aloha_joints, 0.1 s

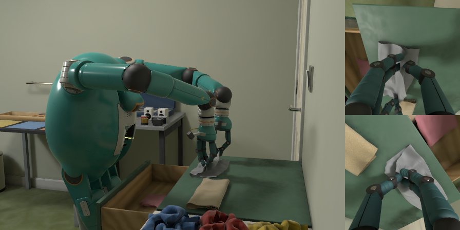R joints 90 47 -91 86 96 -67 -84, 500 -134 873, 0 7 -100, -76 65 5, 0, tips 0 -9 146, 12 3 148, -12 4 146. L joints 86 31 -79 69 -88 77 55, 520 43 871, -4 -9 -100, 100 0 -4, 0, tips 0 4 147, 12 -4 148, -12 -5 147. Torso joints 487. Base. Camera 758 -1509 1299, -27 95 -17, 96 27 -1
[1.497, 0.538, -1.377, 1.211, -1.543, 1.348, 0.954, 0.00, 0.000, 0.004, 0.147, 0.012, -0.004, 0.148, -0.012, -0.005, 0.147, 1.567, 0.828, -1.591, 1.507, 1.682, -1.178, -1.459, 0.00, 0.000, -0.009, 0.146, 0.012, 0.003, 0.148, -0.012, 0.004, 0.146, 0.487, 0.000, 0.000, 0.000]

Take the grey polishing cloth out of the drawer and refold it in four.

[1.490, 0.483, -1.374, 1.083, -1.513, 1.372, 0.875, 0.00, 0.000, -0.013, 0.138, 0.012, 0.009, 0.141, -0.012, 0.006, 0.142, 1.563, 0.780, -1.606, 1.424, 1.697, -1.196, -1.480, 0.00, 0.000, 0.005, 0.139, 0.012, -0.010, 0.142, -0.012, -0.005, 0.142, 0.488, 0.000, 0.000, 0.000]
